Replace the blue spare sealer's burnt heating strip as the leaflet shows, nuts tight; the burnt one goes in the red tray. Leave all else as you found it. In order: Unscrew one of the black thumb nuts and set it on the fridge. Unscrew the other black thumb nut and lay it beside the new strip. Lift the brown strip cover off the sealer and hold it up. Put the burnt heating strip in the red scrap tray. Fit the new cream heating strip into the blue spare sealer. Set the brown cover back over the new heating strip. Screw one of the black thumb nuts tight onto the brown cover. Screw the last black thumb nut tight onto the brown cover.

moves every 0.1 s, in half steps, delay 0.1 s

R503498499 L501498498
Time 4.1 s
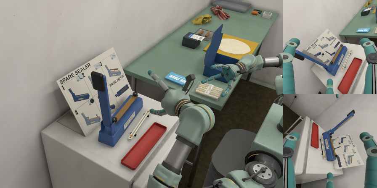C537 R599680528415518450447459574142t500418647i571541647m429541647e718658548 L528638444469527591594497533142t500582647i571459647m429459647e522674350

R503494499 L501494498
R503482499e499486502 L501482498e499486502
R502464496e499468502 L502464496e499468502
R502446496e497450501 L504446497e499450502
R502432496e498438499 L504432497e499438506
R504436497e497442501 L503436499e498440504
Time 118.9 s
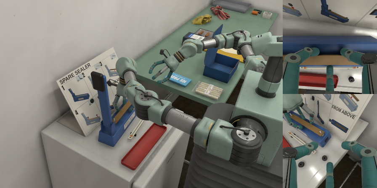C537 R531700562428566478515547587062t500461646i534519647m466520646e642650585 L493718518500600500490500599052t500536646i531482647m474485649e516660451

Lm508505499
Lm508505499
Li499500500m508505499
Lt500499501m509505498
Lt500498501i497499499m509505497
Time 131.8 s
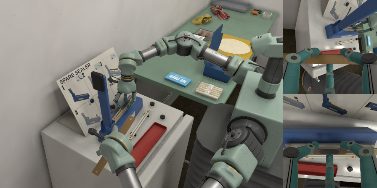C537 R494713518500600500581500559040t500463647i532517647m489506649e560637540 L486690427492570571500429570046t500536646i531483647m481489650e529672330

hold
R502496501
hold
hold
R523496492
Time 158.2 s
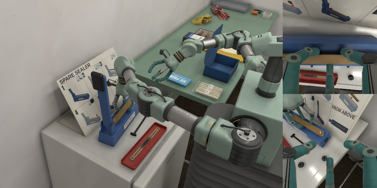C537 R530700562428566478516546587056t500459647i536521646m478513647e642650585 L493718518504600497488503599047t500537646i532483647m481489651e519659454

Rt500506500i491495500 Lt500503499i502498500m498499499
Rt500504500i496498500m499501500 Lt500505500i504497500m497498499
Ri499499500m501500500 Lt500508500i507496500m492496498
R499502493506496494500t500506499i495497499m506497498e484490500 Lt500505500i505497499m489493497
R499510486514492483500t500501500i499499500m499500500 Lt500501500i501499499m487492497
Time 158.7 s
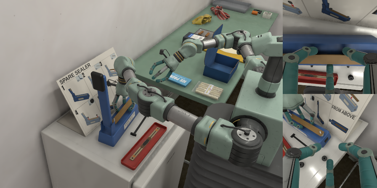C537 R530700562428566478516546587043t500470647i527515646m476514646e642650585 L493718518504600497488503599062t500544646i537479647m474485649e519659454

R497520480522486473500m498501500 Lt500497501i497501500m491495498
R497526476526484464500 Lt500496500m495498499
R496528475529482464500 L503490495t500497500
R497528476528480461500 L503476495m500500499
R497528476528478461500 L508454490m501500500e498482499
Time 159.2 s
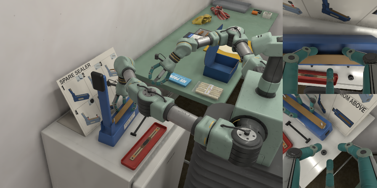C537 R530705559444581482514531594043t500470647i526515646m474515646e633645585 L493718518504600497488504599064t500540646i535480647m465480647e519659454

R497528476527478460500e403454477 L515430485501500503500e486472483
R497528476524478461500e401460473 L529424472503500504500
R496524477521480466500 L545432456504502505500
R498524478518482467500 L559448439504502505500
R496526477518482467500 L572458423505502503500
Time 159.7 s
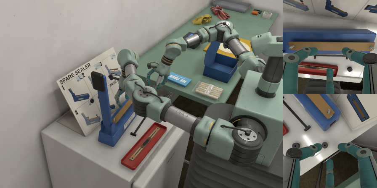C537 R530712555470595490505511599044t500470647i526515646m474515646e613637580 L498706513501600499489501599063t500540646i534480647m466480647e512654445

R496530477518480464500 L582464408506502501500
R496540475518478462500 L584468393507500499500e453516394
R496548475517476461500 L579472381508500498500e458524386
R498554478513480468500 L557474372510500494500e462530374
R499554486507488479500 L531474364514500492500e467530361
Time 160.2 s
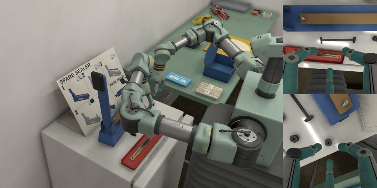C537 R529720551495600498492501600044t500470647i526515646m474515646e595635573 L512700494500600504490496599063t500540646i534480647m466480647e502656423

R502546492504494489500 L502474360517500489500e474534344
L480476359520500488500
L464476357523500487500
L457476358525500488500
R501498498 L454478359525500488500
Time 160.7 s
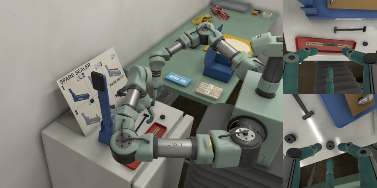C537 R530726551500600500489500599044t500470647i526515646m474515646e591637571 L509695468508598518489483598063t500540646i534480647m466480647e499662392

L453476362525498491500
L450478363525496496500
L446478365529490502500
L443478371530486507500e568520348
L441480374532482513500e578518354
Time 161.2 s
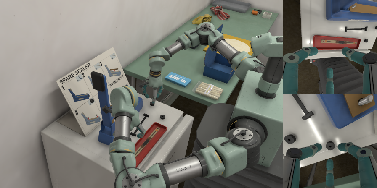C537 R529726550500600500489500599044t500470647i526515646m474515646e591638571 L498691442509593536485465593063t500540646i534480647m466480647e507666359

L438480379532478517500e584518368
L438482384533476518500e594508371
L436482387535476519500
L438482388535476519500
L438482388536478518500
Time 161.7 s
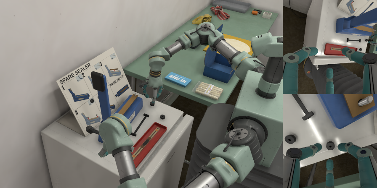C537 R529726550500600500489500599044t500470647i526515646m474515646e591638571 L486688423494584555477446581063t500540646i534480647m466480647e521668338

L440482389537478516500
L442484397535480515500
L449484410532482513500
L460486435522486510500
L478490461
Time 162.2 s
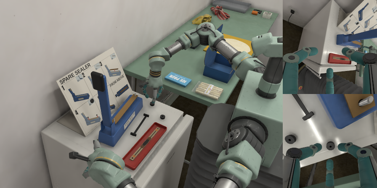C537 R529726550500600500489500599044t500470647i526515646m474515646e591638571 L473685402478567571474426561063t500540646i534480647m466480647e543654318

L491494484
hold
hold
hold
hold
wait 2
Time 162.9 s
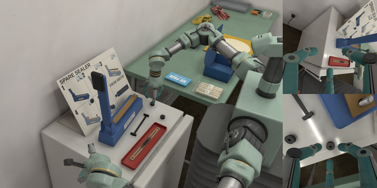C537 R529726550500600500489500599044t500470647i526515646m474515646e591638571 L472685400476565572473424559063t500540646i534480647m466480647e544652317

R504498505 L506498506
hold
hold
L505496503
hold
hold
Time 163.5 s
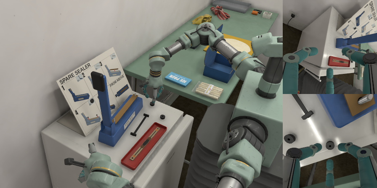C537 R530726551500600500489500599044t500470647i526515646m474515646e591638571 L472685401476565572473424559063t500540646i534480647m466480647e544652318

hold
R504516502
R504534505
R504548505
R503550504
R502542501
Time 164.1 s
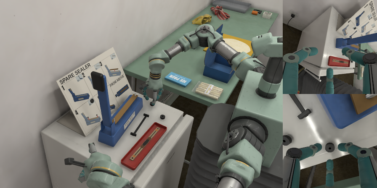C537 R530731551500600500489500599044t500470647i526515646m474515646e590640571 L472685401476565572473424559063t500540646i534480647m466480647e544652318

R502532501
R502520501
hold
R504502500
hold
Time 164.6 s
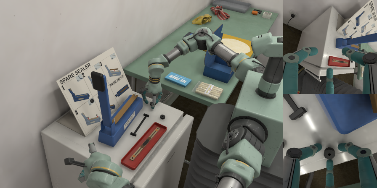C537 R530737551500600500489500599044t500470647i526515646m474515646e589644571 L472685401476565572473424559063t500540646i534480647m466480647e544652318

hold
hold
Rt500504500i497498500m503498500
Rt500505500i496498500m504498500
Rt500505500i496498500m504498500
Rt500505500i496498500m504498500
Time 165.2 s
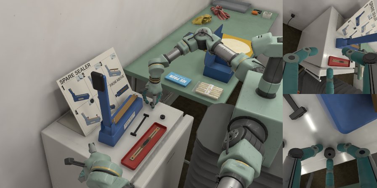C537 R530737551500600500489500599036t500475647i523513646m477513646e589644571 L472685401476565572473424559063t500540646i534480647m466480647e544652318

Rt500505500i496498500m504498500
Rt500505500i496498500m504498500
Rt500505500i496498500m504497500
Rt500505500i496498500m504497500
Rt500505500i496498500m504497500
